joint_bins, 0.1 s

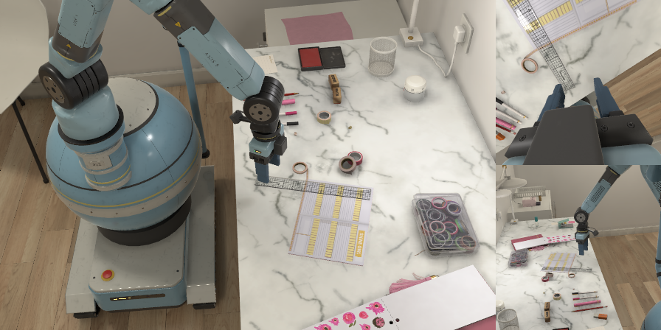R joints -47 29 18 117 -15 36 14, 424 492 110, 0 0 -100, 87 -49 0, 54. Camera 1386 479 1146, -69 -3 -73, 4 100 -8

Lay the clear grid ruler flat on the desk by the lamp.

123 136 129 122 122 129 124 146
